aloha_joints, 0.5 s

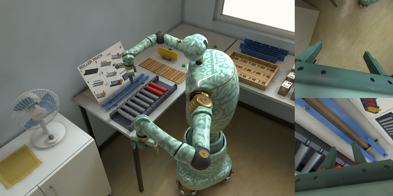R joints 109 35 -101 88 -115 101 -1, 564 -188 901, -2 0 -100, 38 -93 0, 40. L joints 127 95 -101 123 -130 127 -121, 362 443 968, 1 -1 -100, -97 25 -1, 110. Torso joints 237. Base. Camera 196 1128 1998, 14 -71 -69, -99 -14 -5
[2.216, 1.658, -1.760, 2.151, -2.261, 2.224, -2.110, 1.00, 1.904, 0.605, -1.764, 1.528, -2.003, 1.761, -0.024, 0.36, 0.237, 0.000, 0.000, 0.000]

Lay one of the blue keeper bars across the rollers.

[2.216, 1.659, -1.760, 2.151, -2.260, 2.225, -2.109, 1.00, 1.843, 0.259, -1.827, 0.937, -1.905, 1.700, -0.857, 0.36, 0.237, 0.000, 0.000, 0.000]
